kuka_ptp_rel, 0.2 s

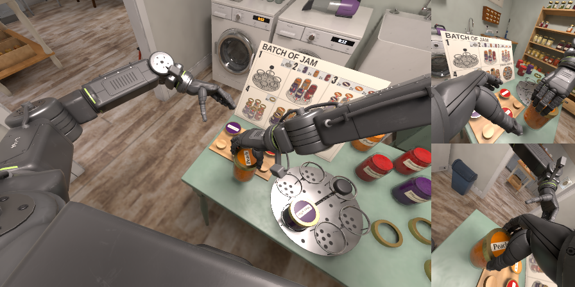R joints 125 16 -139 124 46 -13 71, 391 20 165, 0 -1 -100, 34 94 -1, 65, tips 13 0 105, 18 77 105, 4 78 105, -10 75 102, -23 73 91. L joints 58 53 -62 90 128 -60 -4, 494 130 209, -53 -62 -58, -76 64 0, 81, tips 13 11 103, 18 -89 104, 4 -89 105, -10 -90 102, -24 -87 86. Torso joints 791. Base. Camera 123 23 600, 54 17 -82, 30 -95 0

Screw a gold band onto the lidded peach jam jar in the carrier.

R: PTP_REL {A1 3.12, A2 -2.95, A3 -4.19, A4 -2.11, A5 -0.31, A6 9.96, A7 -4.17}
R: GRIP(50.9)
L: PTP_REL {A1 -2.15, A2 -1.72, A3 -0.47, A4 0.42, A5 0.72, A6 2.23, A7 -0.06}
SET_torso({t1 0.9})
